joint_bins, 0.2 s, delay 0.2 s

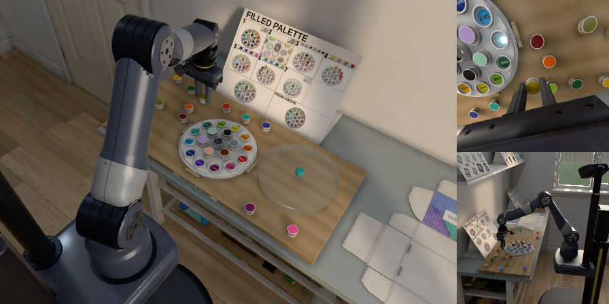R joints -16 41 69 0 69 16, 562 144 97, 0 1 -100, 0 100 1, 26. Torso joints 418. Base. Camera -134 -400 867, 55 34 -76, 58 -81 6

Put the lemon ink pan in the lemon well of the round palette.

146 124 135 128 125 110 0 128 128 128 128
